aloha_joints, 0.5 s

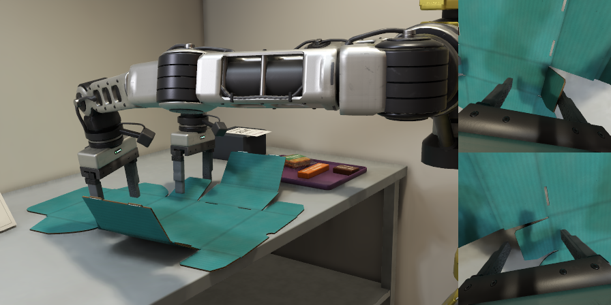R joints 86 4 -108 31 106 -77 25, 609 -111 30, 0 4 -100, -1 100 4, 100. L joints 89 14 -106 39 112 -76 22, 611 141 58, 0 -17 -99, 1 99 -17, 85. Torso joints 347. Base. Camera -148 971 406, 51 -83 -23, -86 -52 -3
[1.559, 0.236, -1.851, 0.672, 1.947, -1.322, 0.377, 0.77, 1.506, 0.077, -1.878, 0.545, 1.845, -1.337, 0.438, 0.91, 0.347, 0.000, 0.000, 0.000]

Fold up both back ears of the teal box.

[1.534, 0.282, -1.764, 0.705, 2.008, -1.287, 0.364, 0.46, 1.498, 0.007, -1.861, 0.483, 1.836, -1.354, 0.437, 0.91, 0.347, 0.000, 0.000, 0.000]
